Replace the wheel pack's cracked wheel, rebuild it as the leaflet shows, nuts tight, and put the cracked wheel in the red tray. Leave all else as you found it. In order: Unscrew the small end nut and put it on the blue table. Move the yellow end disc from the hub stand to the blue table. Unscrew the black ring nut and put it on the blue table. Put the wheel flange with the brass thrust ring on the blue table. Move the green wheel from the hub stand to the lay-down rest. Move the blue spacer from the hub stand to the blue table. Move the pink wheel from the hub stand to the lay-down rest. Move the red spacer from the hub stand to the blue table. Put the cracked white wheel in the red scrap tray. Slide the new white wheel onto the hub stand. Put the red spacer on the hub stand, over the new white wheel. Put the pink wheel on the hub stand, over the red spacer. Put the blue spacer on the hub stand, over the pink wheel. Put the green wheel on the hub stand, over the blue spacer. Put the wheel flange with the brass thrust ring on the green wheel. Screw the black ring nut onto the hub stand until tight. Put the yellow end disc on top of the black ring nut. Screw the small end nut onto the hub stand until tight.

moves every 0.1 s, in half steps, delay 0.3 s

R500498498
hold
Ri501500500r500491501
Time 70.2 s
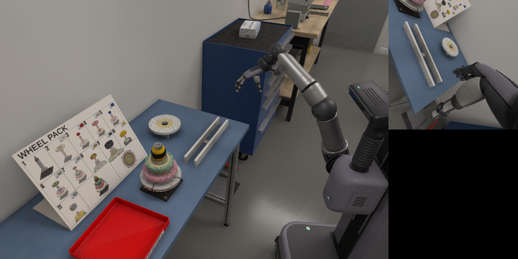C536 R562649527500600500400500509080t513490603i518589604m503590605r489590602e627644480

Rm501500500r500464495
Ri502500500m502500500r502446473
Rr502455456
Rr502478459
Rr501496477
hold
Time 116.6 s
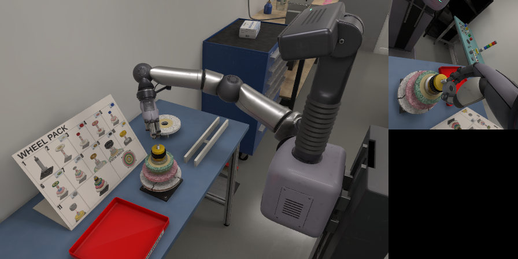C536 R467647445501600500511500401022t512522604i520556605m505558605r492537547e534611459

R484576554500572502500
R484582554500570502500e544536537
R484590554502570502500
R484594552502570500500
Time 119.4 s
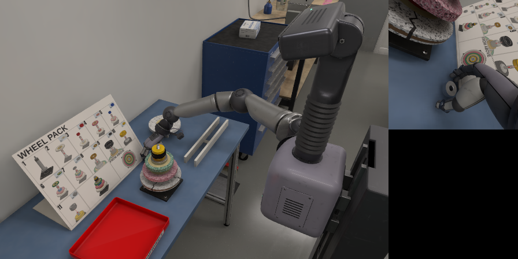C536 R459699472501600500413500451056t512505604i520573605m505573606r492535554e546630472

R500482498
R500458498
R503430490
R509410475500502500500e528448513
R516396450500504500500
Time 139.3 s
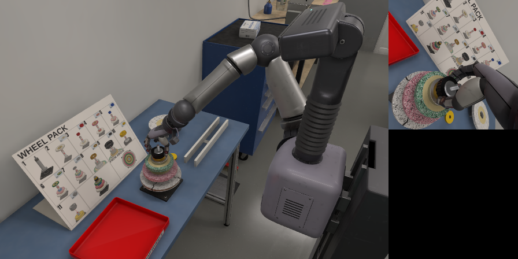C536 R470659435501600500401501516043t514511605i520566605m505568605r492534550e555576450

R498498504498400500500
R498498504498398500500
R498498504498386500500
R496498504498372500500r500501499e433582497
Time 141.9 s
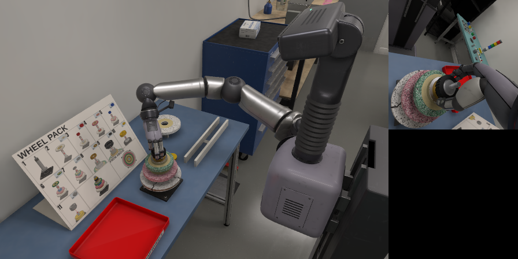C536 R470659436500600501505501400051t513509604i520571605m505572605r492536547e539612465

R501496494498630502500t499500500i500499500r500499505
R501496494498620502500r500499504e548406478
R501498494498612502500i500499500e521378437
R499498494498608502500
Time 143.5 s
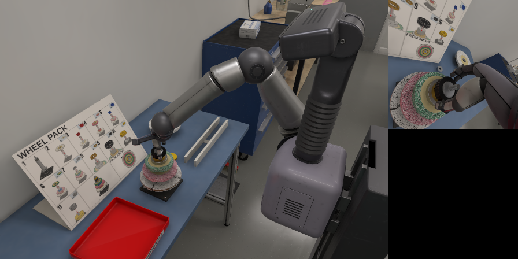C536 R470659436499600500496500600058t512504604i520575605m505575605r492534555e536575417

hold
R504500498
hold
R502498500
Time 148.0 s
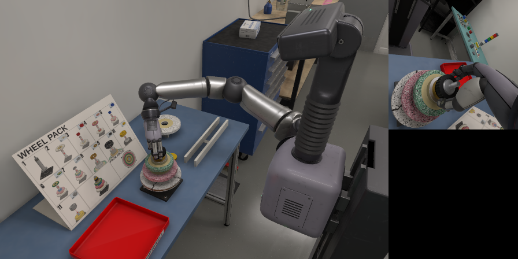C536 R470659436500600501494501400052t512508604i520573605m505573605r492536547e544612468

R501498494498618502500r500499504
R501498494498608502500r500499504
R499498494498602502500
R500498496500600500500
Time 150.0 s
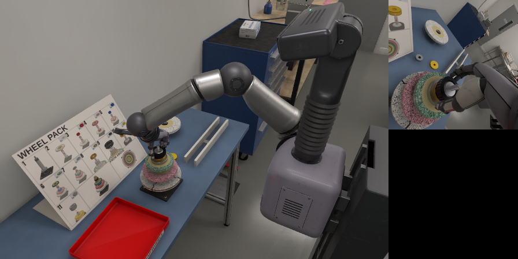C536 R470659436500600500545499589058t512504604i520575605m505575605r492534555e528584419

Rt500504500i500496500
R500498498500496500500t501508500m500497500r500500499
R500498498500492500500t500503500i500498500m500497500r499500500
R500498498500484500500t500505500i500495500m499500500
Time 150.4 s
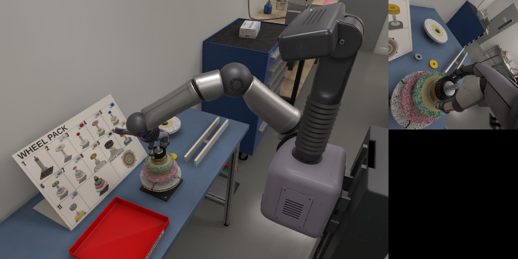C536 R470659436500600500545500589051t512508604i520571606m505571605r492534555e528584419

R502498500500470500500t500499500r500500501
R502500500500432500500t500504500i500499500m500498500e536462512
R502498500500394500500t500514499i500495500m500493499r500500498
R504498500500370500500t501524496i499491499m500489498e571442542
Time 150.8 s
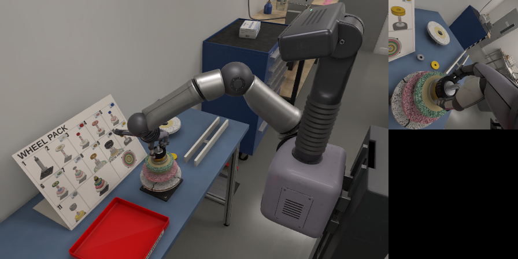C536 R470659436500600500536500593048t513509604i520569606m505570605r491534555e530582419

R504498500500360500500t501527494i499489498m500488497
R504498500500358500500t500528493i499488498m500487497r500500498e577466580
R504498502498360500500r500500498
R504498502498368500500r500500498
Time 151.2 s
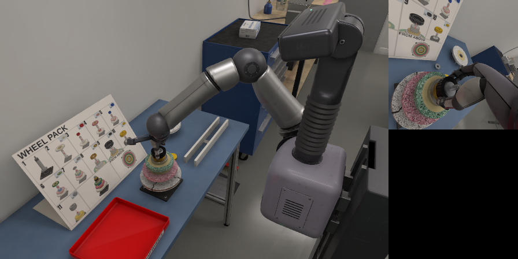C536 R470659435500600501465500594044t515511605i520567605m505568605r491534554e541573425

R502498502500376500500t498527493r500500498
R502498502500386502500e552562637
R500498502500396502500r500500498
R500498504498402502500
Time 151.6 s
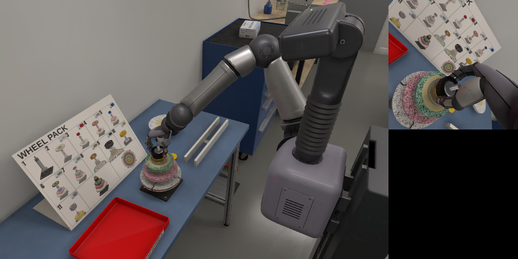C536 R470659435501600500407501536043t515512605i520567605m505568605r491534551e552573443

R498498504500404500500t499527494r500501498
R498498504500400500500
R498498504500396500500
R496498504498384500500r500501498
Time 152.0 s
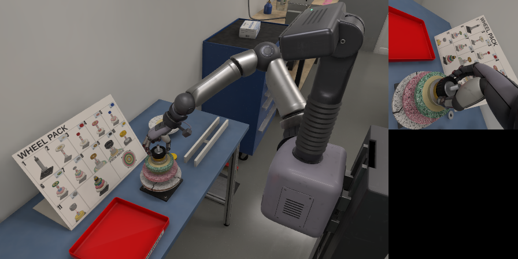C536 R471659435500600500404500473043t514511604i520567605m505568605r491534549e558590465

R496498504498372500500e434586501
R496498502498362500500
R496498500498358498500t497527493
R496498500498358498500
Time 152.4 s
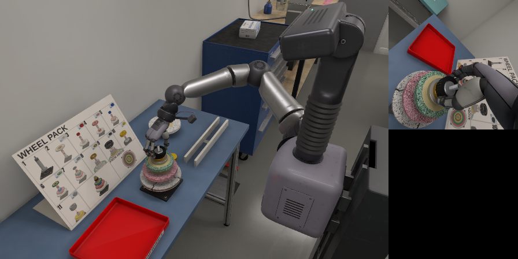C536 R471659435500600501444501417043t515512605i520567605m505568605r491536547e553608472

R496498498498360498500
R496498496498398498500t496525494i499486498m500485497r500501500
R498498496498446498500
hold
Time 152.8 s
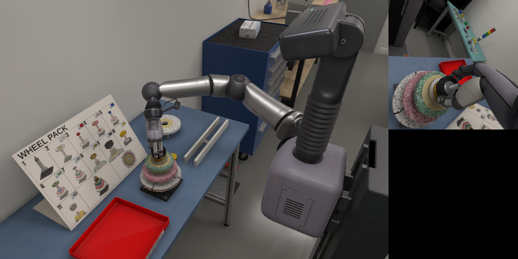C536 R471659436500600500529500404043t515513605i520568605m505569605r491536547e534614461

R498498496500496500500
hold
R500498496
hold
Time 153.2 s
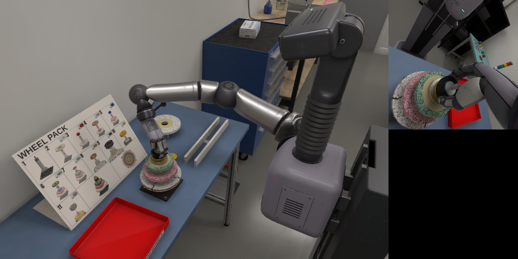C536 R471659436500600499550499414043t514512605i521568605m505569606r491537547e529615455

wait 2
Rt498524494i498488498m500486496
R497498494500504500500t499512498i499494499m500493498
R497498494500510500500t500499500i500501500m500500501
R495498494500528500500t500499500i500502500m500502500
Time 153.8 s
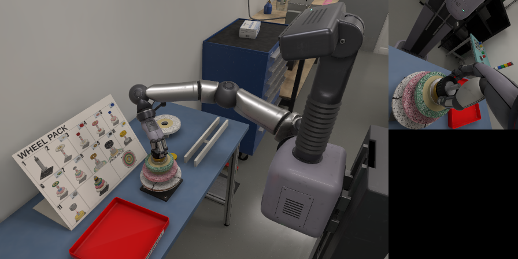C536 R471659436500600499550500414043t513512605i521567605m505569605r491537547e529615456

R498498496500550500500t500498500i500503500m500503500
R500498498500584500500t500497500i500503500m500504500
R502498500500614500500t499492500i499507500m500507500r500499502
R502498498500632500500t499493500m500504500r500498505e602472569
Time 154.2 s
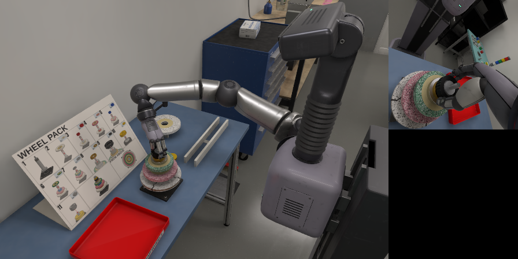C536 R470659436500600500536500407048t514509605i521570605m506571606r491537547e532614458

R504498498498636500500t499496500i499502500m500501500r500498505
R502496496498634500500r500498506
R502496496498630502500t500501500
R501498494498620502500e548406478
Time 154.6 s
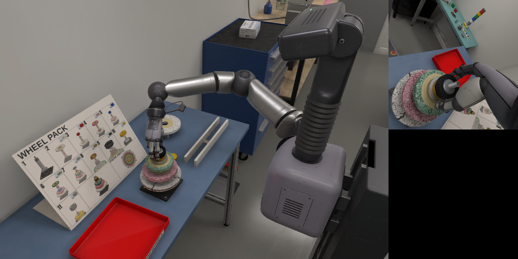C536 R470659436500600501462501407061t513503605i521576605m506576606r491535551e548609470

R501498492498612502500r500500502
R499498492498608502500e493354386
R500498496498606500500e470344324
R502496500500606500500
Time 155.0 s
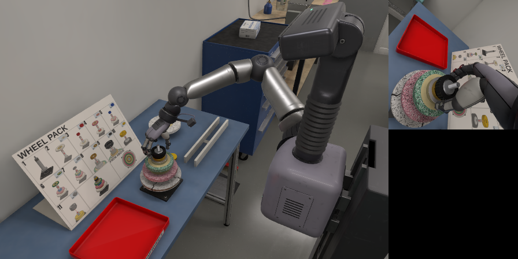C536 R470659435500600501408501460059t513504605i520575605m506575606r491533555e558593467

R500494504500614502500e449412262
R501494506502624502500
R498498502502632502500e452498342
R498500498500636500500e451522425
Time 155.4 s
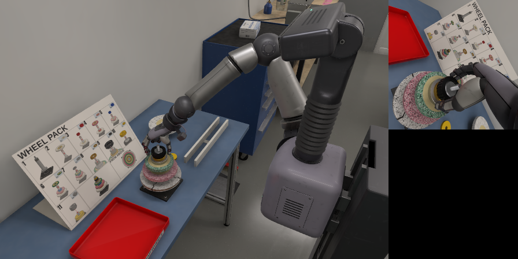C536 R471659435501600500403501526059t513504605i520575605m506575606r491534556e551568432

R498502496500636500500e443536498
R500502498500638500500e435550529
R500500498500638500500e427562532
R502500496500638500500e425574529
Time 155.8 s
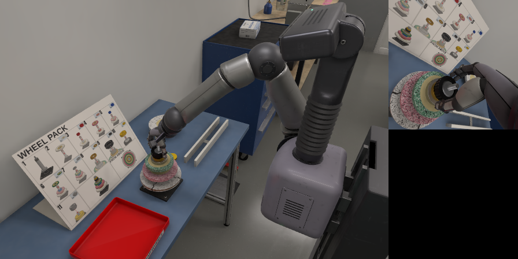C536 R470658436500600500454500589059t513504605i520575605m506575606r491534556e543570414

R501500494500612498500e438566523
R504502496500566498500
hold
hold
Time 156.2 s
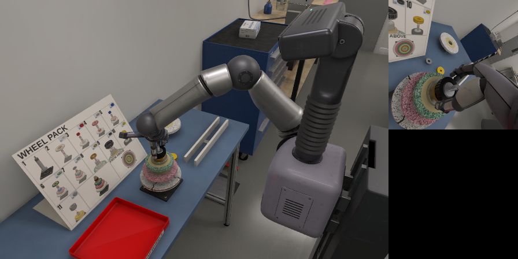C536 R470658436500600500535500594059t513504605i520575605m506575606r491534556e530582419

R502498498
hold
Rt500507500i500492500m500492500
R500498500500498500500t500511500i500489500m500488500
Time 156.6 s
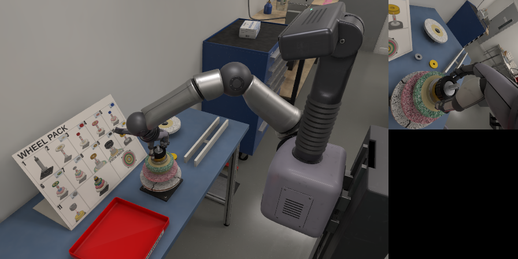C536 R470659435500600500545500589059t513504605i520575605m506575606r491534556e528584420

R502498498500496500500t500501500i499500500m500498500
Rt500507500i499498500m500498499r500500499
R502498498500490500500t501517498i499494499m499494498r500500497
R500498500500480500500t502526495i499487499m499488497
R500498500500452500500e525474509
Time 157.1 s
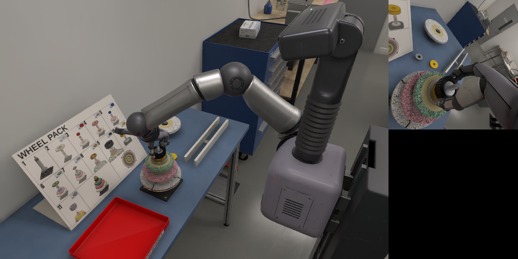C536 R470659435500600500544500590049t513508605i520570606m506570606r491534556e529583419

R500498502500412502500t501526494i499485498m500486497r500500498
R500498502500378502500r500500498e567444537
R500498502500362500500r500500498
R500498500500358500500t502528494i499488498m501488497r500500498e577462572
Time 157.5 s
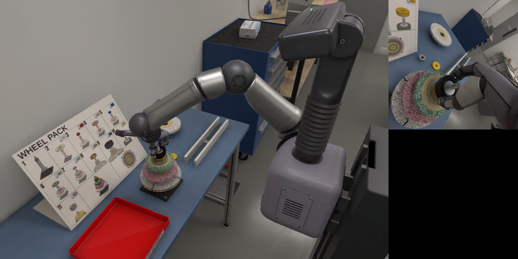C536 R470659435500600500526500597044t513511605i519568606m504568605r491534553e533579421

R500498500500358500500
R500498498500362500500m500489497r500501498e570498605
R502498498500372500500
R500498498500382500500e555548627
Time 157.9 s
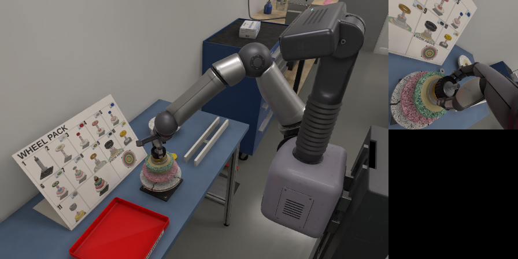C536 R470659436500600500445500583044t513510605i519567605m505567605r491534550e546571432

R500498498500392502500r500501498e547578634
R500498498498400502500
R500498500500404502500
R500498500500402500500
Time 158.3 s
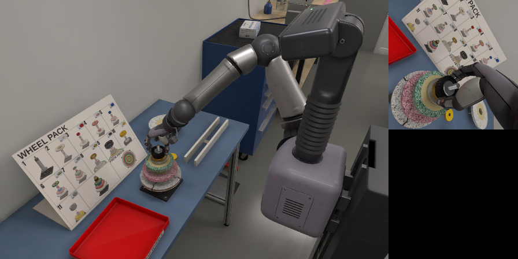C536 R470659435501600500402501519044t513510605i519567605m505567605r491535549e556578454

R500498500500398500500
R500498500500390500500t500527494r500501500
R500498500500376500500
R500498498500364500500e424574486
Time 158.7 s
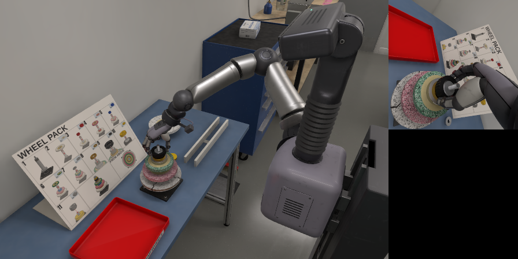C536 R470659435500600500409500459044t513510605i519567605m505567605r491535547e558598470

R500498498498358500500
R500498498498356500500t498526494i499485498m501487497
R500498496500356500500
R500498496500376500500
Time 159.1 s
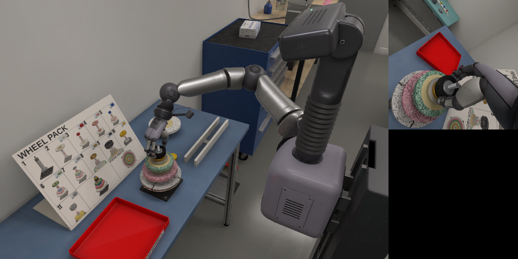C536 R470658436500600501463501407044t514511605i520568605m505568605r491536547e546612470

R500496496500422498500
R502494496502466498500t502525494
R502492496
R502492498
